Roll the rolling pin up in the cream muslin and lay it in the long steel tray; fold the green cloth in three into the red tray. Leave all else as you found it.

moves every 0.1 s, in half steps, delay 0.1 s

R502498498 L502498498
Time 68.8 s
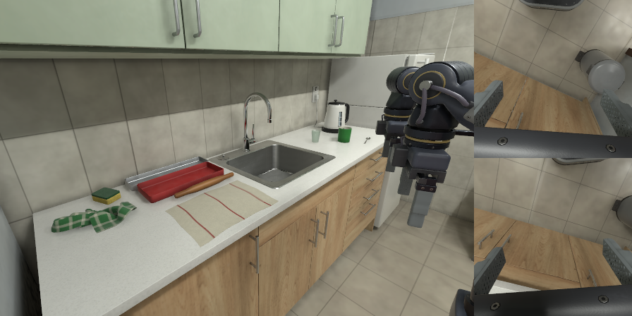C521 R612570410500600500456500410110e682544398 L586567349500600500456500410110e618542286

R502496498 L502496498
R500488498e500488500 L502488498e500488500
R500476498e500476500 L500476498e500476498
R502464498e500464500 L500466498e500464498
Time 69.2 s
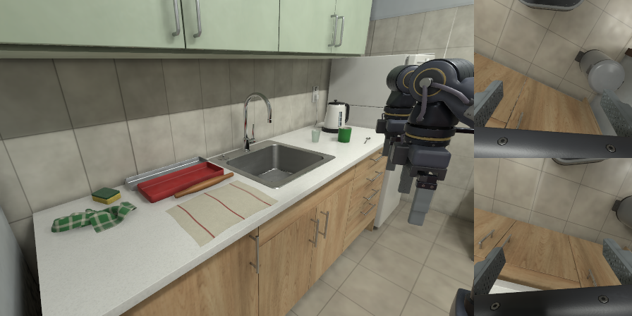C521 R612568410500600500456500410110e682543398 L586566349500600500456500410110e618541286

R502456498e500460500 L502456498e500460500
R502446498e496456501 L502446498e499456504
R500444498e494454497 L502444498e505456507
R500448498e497454495 L500448498e507454505
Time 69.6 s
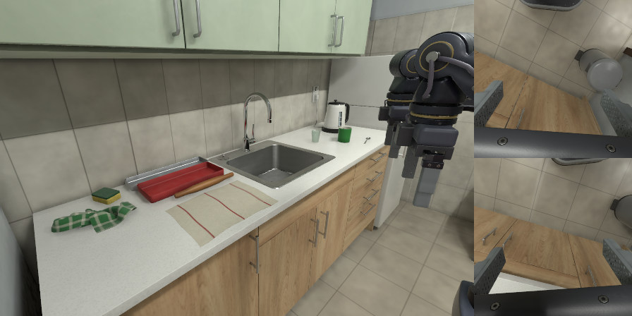C521 R613558410500600500456500410110e682535398 L586556349500600500456500410110e618533287

R503454496e500456500 L500454498e500456500
R502452498e500454498 L500452498e502454500
R502452498e500454498 L502452498e502454500
R501452496e500454500 L502454498e500454500
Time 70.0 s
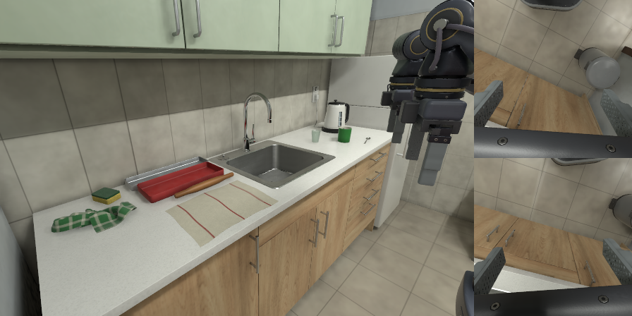C521 R612548410500600500456500410110e682525397 L585546349500600500456500410110e619523287

R500454498e500456502 L502456498e496456497
R500456498e500456502 L500456498e496456497
R502454498e500456500 L501452496e502456500
R502450498e500454498 L503450496e504454501
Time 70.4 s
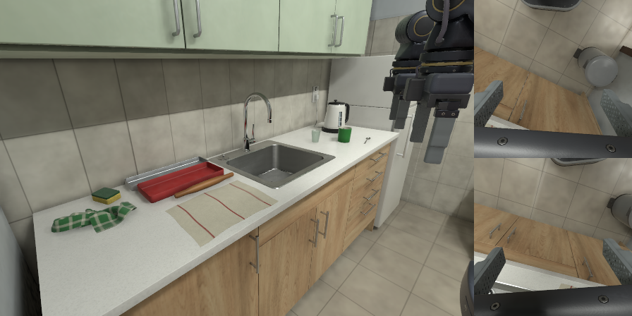C521 R612539410500600500456500410110e681515397 L585536349500600500456500410110e619513287

R502452498e500454500 L502452498e502454500
R502452498e500454500 L502452498e500456500
R502454498e500456500 L502454498e498456500
R501454496e500456502 L502456498e496456499
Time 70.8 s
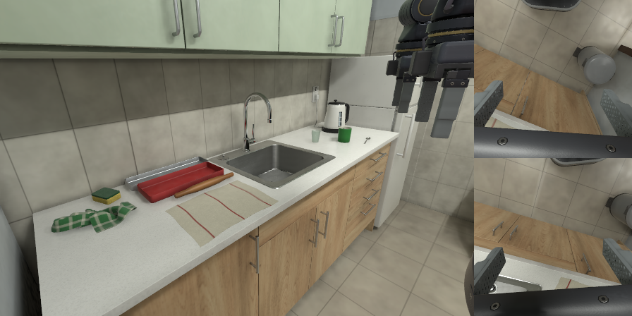C521 R612528410500600500456500410110e681505397 L586526349500600500456500410110e619503287

R502458498e501456504 L500460498e493456495
R502470498e506458503 L500468498e495458491
R502482498e504472501 L503480496e499472494
hold
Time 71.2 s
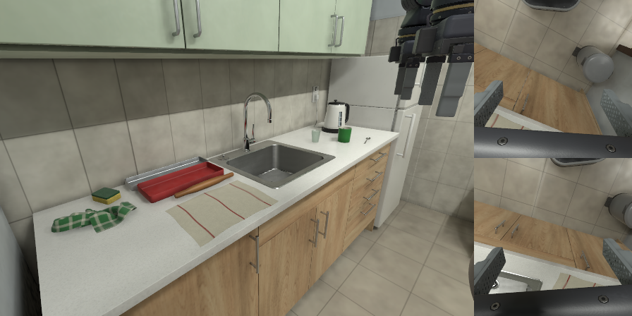C521 R612521410500600500456500410110e682496398 L585519349500600500457500410110e618494286

L502498498
hold
hold
hold
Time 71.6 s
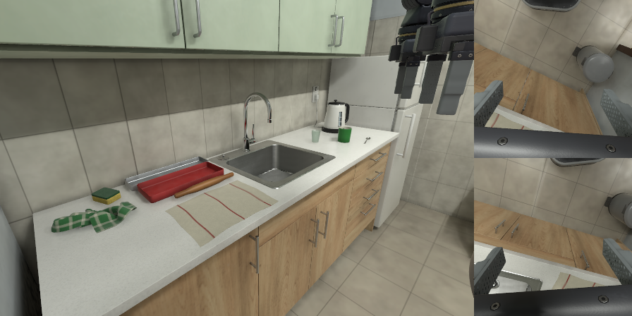C521 R612521410500600500456500410110e682495398 L586519349500600500456500410110e618493286

B501500499
B506501497
B514502492
B524503487
L496500499 B534504481
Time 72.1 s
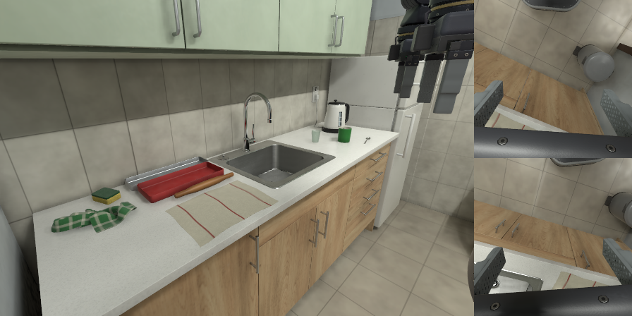C521 R612521411500600500455500411110e681495398 L584518350500600500455500410110e616493288

B543505477
B550506472
B556506469
R500498498 B561507465
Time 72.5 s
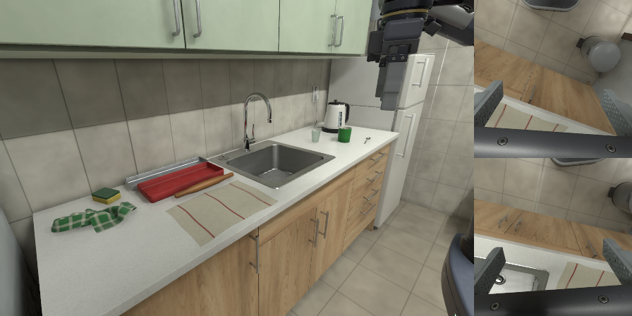C521 R601521421500600500450500414110e670495404 L570518362500600500450500414110e598493297

B566507463
B568507462
B572507460
B571507460
